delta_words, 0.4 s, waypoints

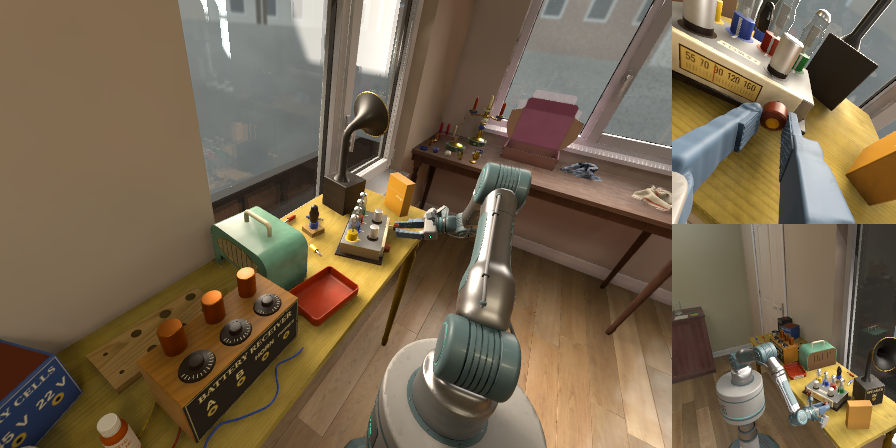R 307 653 981, -90 31 31, 25 -22 94, 27. Base. Camera 1645, 5 56 83, 100 -9 0

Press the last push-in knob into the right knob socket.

R left 10 away 3 tipaway 0 close 27 B500500500
